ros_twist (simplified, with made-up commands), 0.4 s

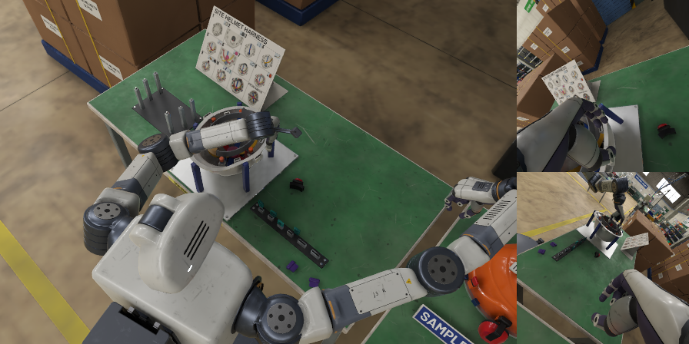R 600 -500 1093, 0 0 -100, 17 99 0, 11, tips 15 28 125, 16 65 125, 6 44 74, -10 41 66, -22 39 59. L 628 83 1013, -1 0 -100, -96 -28 1, 41, tips 15 -19 124, 23 -75 125, 6 -76 125, -10 -40 66, -22 -39 59. Base. Camera -155 -296 2113, 49 27 -83, 48 -88 0

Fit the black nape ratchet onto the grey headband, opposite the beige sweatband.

right_twist: {linear: {x: 0.000, y: 0.000, z: 0.000}, angular: {x: 0.00, y: 0.00, z: 0.00}}
right_gripper: {position: 0.012}
right_thumb: {thumb_x: 0.000, thumb_y: 0.000, thumb_z: 0.000}
right_index: {index_x: 0.000, index_y: 0.000, index_z: 0.000}
right_middle: {middle_x: 0.000, middle_y: 0.000, middle_z: 0.000}
right_ring: {ring_x: 0.000, ring_y: 0.000, ring_z: 0.000}
right_little: {little_x: 0.000, little_y: 0.000, little_z: 0.000}
left_twist: {linear: {x: 0.051, y: -0.126, z: -0.174}, angular: {x: 0.01, y: -0.01, z: -0.13}}
left_gripper: {position: 0.045}
left_thumb: {thumb_x: 0.000, thumb_y: 0.008, thumb_z: 0.000}
left_index: {index_x: 0.000, index_y: -0.004, index_z: 0.000}
left_middle: {middle_x: 0.001, middle_y: -0.003, middle_z: 0.000}
left_ring: {ring_x: 0.000, ring_y: 0.000, ring_z: 0.000}
left_little: {little_x: 0.000, little_y: 0.000, little_z: 0.000}
cmd_vel: {linear: {x: 0.000, y: 0.000}, angular: {z: 0.000}}
